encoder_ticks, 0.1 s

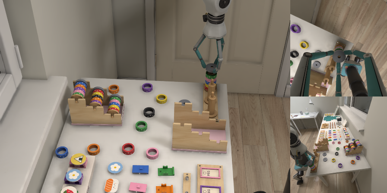R joints 62 106 -75 129 -93 73 44, 272 -417 126, 0 0 -100, -94 34 0, 39, tips 0 -24 198, 22 14 199, -24 14 199. Torso joints 325. Base. Camera 712 891 1115, -10 -76 -64, -99 15 -2
2751,3257,1197,3512,987,2877,2551,39,0,-24,198,22,14,199,-24,14,199,325,0,0,2048

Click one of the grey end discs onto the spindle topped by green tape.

2749,3256,1194,3512,984,2874,2552,24,0,-5,193,-6,0,188,6,-2,187,325,0,0,2048
